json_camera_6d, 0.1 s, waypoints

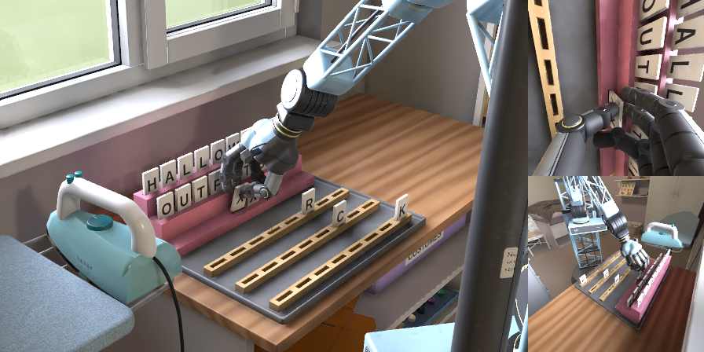R -40 23 1618, -45 64 63, -62 -73 29, 1, tips 0 -7 174, 30 17 178, 0 17 180, -30 -21 141. Camera 823, 2 -90 -44
{"arm": {"position": [-0.040, 0.023, 1.618], "rotation": [-0.642, 0.260, -0.721, -0.622, -0.726, 0.293], "gripper": 0.001, "thumb": [0.000, -0.007, 0.174], "index": [0.030, 0.017, 0.178], "middle": [0.000, 0.017, 0.180], "ring": [-0.030, -0.021, 0.141]}}

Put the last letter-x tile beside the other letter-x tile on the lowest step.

{"arm": {"position": [-0.039, 0.027, 1.622], "rotation": [-0.642, 0.260, -0.722, -0.622, -0.726, 0.293], "gripper": 0.000, "thumb": [0.000, 0.002, 0.169], "index": [0.030, 0.017, 0.178], "middle": [0.000, 0.006, 0.176], "ring": [-0.030, -0.021, 0.141]}}
